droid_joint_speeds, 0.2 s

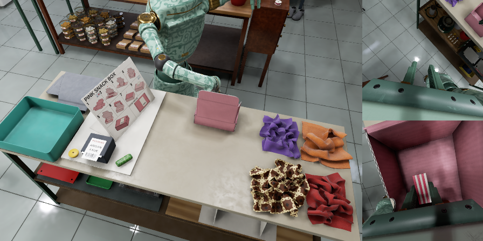R joints 94 20 -82 51 -124 87 -34, 709 -166 821, 20 15 -97, 63 -78 1, 30. L joints 130 89 -63 128 -117 132 -18, 372 371 1124, 46 -12 -88, -26 -97 0, 30. Torso joints 212. Base. Camera 1364 -856 1927, -51 35 -78, 57 82 0

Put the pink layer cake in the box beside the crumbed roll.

[0.01, -0.01, 0.00, -0.02, 0.00, 0.01, -0.01, 0.59, 0.00, 0.00, 0.00, 0.00, 0.00, 0.00, 0.00, 0.73, 0.000, 0.000, 0.000, 0.00]
